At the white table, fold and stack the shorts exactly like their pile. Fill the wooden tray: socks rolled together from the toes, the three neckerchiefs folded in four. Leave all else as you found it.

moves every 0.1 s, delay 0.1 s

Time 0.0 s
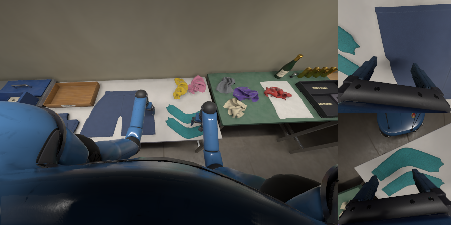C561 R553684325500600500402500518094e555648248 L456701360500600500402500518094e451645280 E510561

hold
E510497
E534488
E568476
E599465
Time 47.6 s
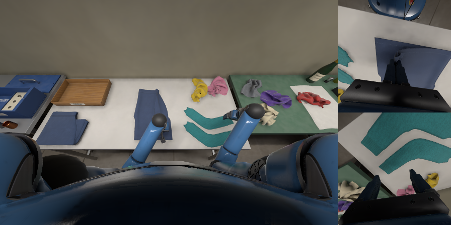C560 R603665331508595530403500526080e561649254 L489687317500599512400500501007e448650246 E500560

L505518499497500500500
L504517498497500499500
L503516498497500499500
L502514499497500500500
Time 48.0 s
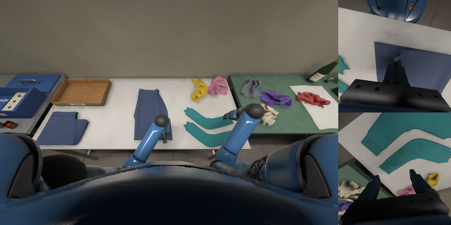C560 R603665331508595530403500526080e561649254 L491695317500600506400500500007e449649247 E500560

L502512499497500500500
L502508499497500500500
L501505500497500500505
hold
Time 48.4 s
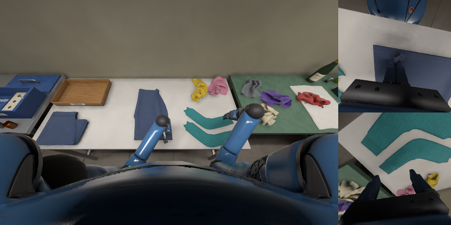C560 R603665331508595530403500526080e561649254 L491699317500600502400500501007e450649248 E500560

L500501500499500500500
L500501499
hold
hold
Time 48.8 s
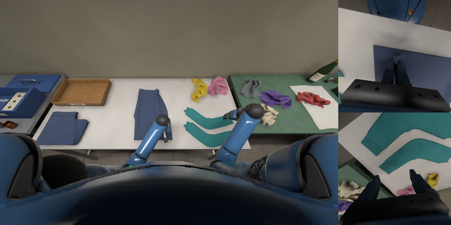C560 R603665331508595530403499526080e561649254 L492700317500600500400500501012e450649249 E500560

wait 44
L500500500500500500511
L501500500
L502501500500500500522
L502501500
L502501500500500500531
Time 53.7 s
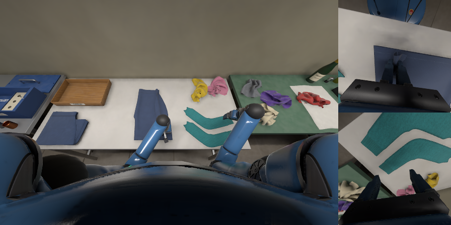C560 R603665331508595530403500526080e561649254 L492700317500600500400500501028e450649249 E500560

L503501500
L503500500
L504500500
L506500500
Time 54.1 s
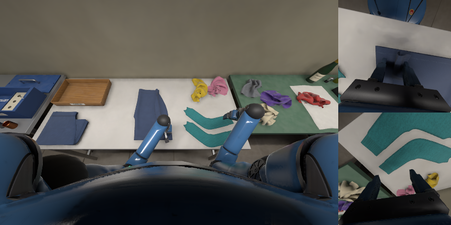C560 R603665331508595530403500526080e561649254 L494700317500600500400500501045e451649250 E500560

L509500500
L511500500
L513500500
L515500500
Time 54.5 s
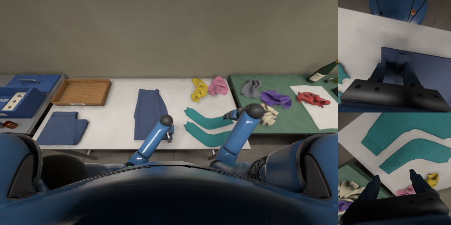C560 R603665331508595530403500526080e561649254 L498700317500600500400500500045e452649251 E500560

L517500500
L518500500
L518501500
L519500500
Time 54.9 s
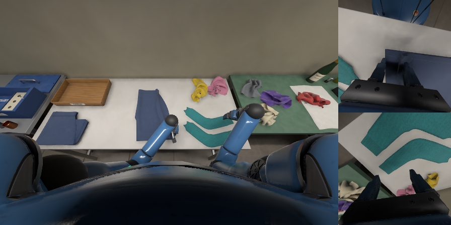C560 R603665331508595530403500526080e561649254 L505700317499600500400499501045e455649254 E500560

L519500500
L519500500
L518500501
L517500500
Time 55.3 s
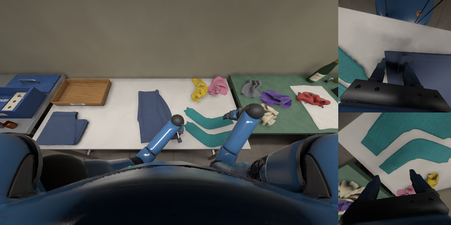C560 R603665331508595530403500526080e561649254 L514701317499600500400499500045e460647258 E500560

L516500500
L515500500
L513500501
L511499501
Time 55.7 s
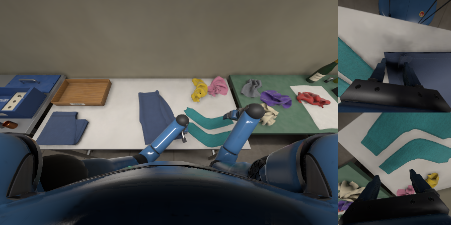C560 R603665331508595530403500526080e561649254 L520700317499600500400499501045e463646260 E500560

L510493501
L508487502
L507479503
L507474503
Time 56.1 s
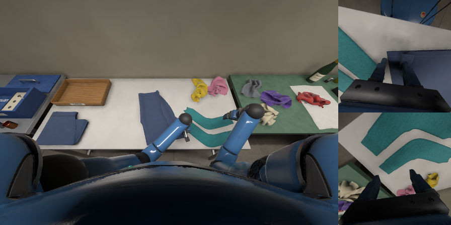C560 R603665331508595530403499526080e561649254 L524695318500600500400500501045e467645263 E500560

L505477503
L503483502
L502490501
hold
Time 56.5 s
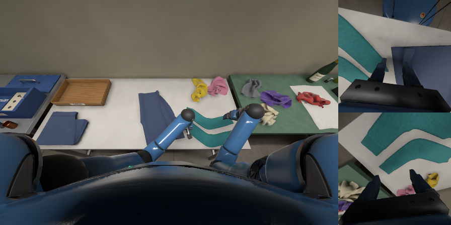C560 R603665331508595530403499526080e561649254 L526687319500600500400500501045e469644265 E500560

hold
hold
L495500504500498496500
L489501509501497492500
L485501512502496491500
